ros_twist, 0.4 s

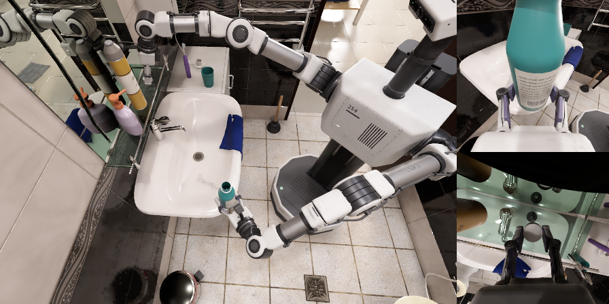R 598 -723 276, 25 -15 -96, -49 -87 0, 34. L 657 -169 107, -17 -95 -26, -98 18 0, 55. Camera 824 57 904, -33 -39 -86, -75 66 -2

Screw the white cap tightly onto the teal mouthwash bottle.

right_twist: {linear: {x: 0.042, y: 0.175, z: 0.126}, angular: {x: 0.09, y: -0.19, z: 0.98}}
right_gripper: {position: 0.000}
left_twist: {linear: {x: 0.000, y: 0.000, z: 0.000}, angular: {x: 0.00, y: 0.00, z: 0.00}}
left_gripper: {position: 0.045}
